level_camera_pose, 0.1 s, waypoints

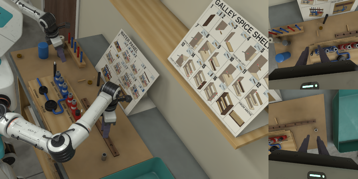R 60 1248 996, 0 100 -1, 20 -1 -98, 33. L -200 1264 1490, 26 96 13, 45 0 -89, 41. Base. Camera 1452, 11 69 71, 99 -15 0
R515812499500600499520499402033 L450816622526596513545500411041 B500500500

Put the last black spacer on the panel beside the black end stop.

R515812499500600499520499402034 L463813622532594514540500408041
